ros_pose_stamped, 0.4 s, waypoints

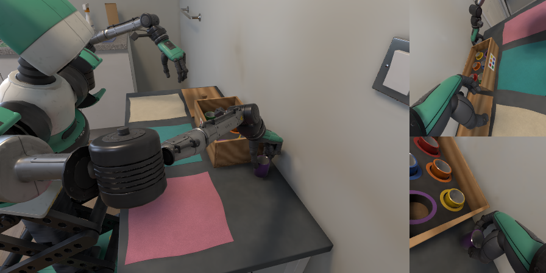R 677 9 832, 10 -12 -99, 77 64 0, 39, tips 15 19 124, 24 72 125, 6 73 125, -10 41 60, -21 40 55. L 393 381 965, 7 8 -99, -77 63 0, 54, tips 15 -12 124, 24 -81 125, 6 -81 125, -10 -41 66, -21 -40 59. Base. Camera 461 -553 1312, 5 82 -56, 100 -5 2
right_pose: {position: {x: 0.6766, y: 0.0093, z: 0.8322}, orientation: {x: 0.424, y: 0.902, z: -0.033, w: 0.073}}
right_gripper: {position: 0.0393}
right_thumb: {thumb_x: 0.0153, thumb_y: 0.0185, thumb_z: 0.1244}
right_index: {index_x: 0.0236, index_y: 0.0723, index_z: 0.1254}
right_middle: {middle_x: 0.0063, middle_y: 0.0733, middle_z: 0.1253}
right_ring: {ring_x: -0.0098, ring_y: 0.0406, ring_z: 0.0601}
right_little: {little_x: -0.0208, little_y: 0.0399, little_z: 0.0549}
left_pose: {position: {x: 0.3932, y: 0.3811, z: 0.9652}, orientation: {x: -0.427, y: 0.903, z: 0.024, w: 0.048}}
left_gripper: {position: 0.0544}
left_thumb: {thumb_x: 0.0148, thumb_y: -0.0117, thumb_z: 0.1243}
left_index: {index_x: 0.0243, index_y: -0.0810, index_z: 0.1253}
left_middle: {middle_x: 0.0064, middle_y: -0.0813, middle_z: 0.1250}
left_ring: {ring_x: -0.0102, ring_y: -0.0407, ring_z: 0.0661}
left_little: {little_x: -0.0212, little_y: -0.0395, little_z: 0.0591}
base: {forward: 0.0000, left: 0.0000, turn_left: 0.000}

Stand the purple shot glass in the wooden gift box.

right_pose: {position: {x: 0.6762, y: 0.0086, z: 0.8524}, orientation: {x: 0.424, y: 0.902, z: -0.033, w: 0.073}}
right_gripper: {position: 0.0244}
right_thumb: {thumb_x: 0.0154, thumb_y: 0.0325, thumb_z: 0.1214}
right_index: {index_x: 0.0227, index_y: 0.0656, index_z: 0.1243}
right_middle: {middle_x: 0.0063, middle_y: 0.0656, middle_z: 0.1233}
right_ring: {ring_x: -0.0098, ring_y: 0.0415, ring_z: 0.0563}
right_little: {little_x: -0.0210, little_y: 0.0407, little_z: 0.0523}
left_pose: {position: {x: 0.3931, y: 0.3810, z: 0.9652}, orientation: {x: -0.427, y: 0.903, z: 0.024, w: 0.048}}
left_gripper: {position: 0.0545}
left_thumb: {thumb_x: 0.0149, thumb_y: -0.0112, thumb_z: 0.1243}
left_index: {index_x: 0.0243, index_y: -0.0807, index_z: 0.1253}
left_middle: {middle_x: 0.0064, middle_y: -0.0813, middle_z: 0.1249}
left_ring: {ring_x: -0.0102, ring_y: -0.0407, ring_z: 0.0662}
left_little: {little_x: -0.0216, little_y: -0.0395, little_z: 0.0584}
